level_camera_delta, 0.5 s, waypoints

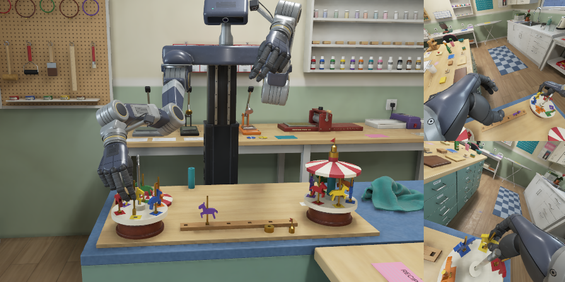R -206 338 918, 27 96 -5, -1 -5 -100, 3, tips 15 37 124, 23 54 126, 6 55 125, -10 43 56, -22 42 50. L 116 36 1025, -50 87 -5, -10 0 99, 47, tips 15 -16 125, 24 -78 125, 7 -78 125, -10 -41 66, -21 -39 60. Base. Camera 470, 0 21 98, 100 -1 0

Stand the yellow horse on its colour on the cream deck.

R503506498499506497497t502519493i498489496m499492495r500500500l501499500 L500500500500500500501t500500500i500500500m500500500r500500500l500500500 B500500500
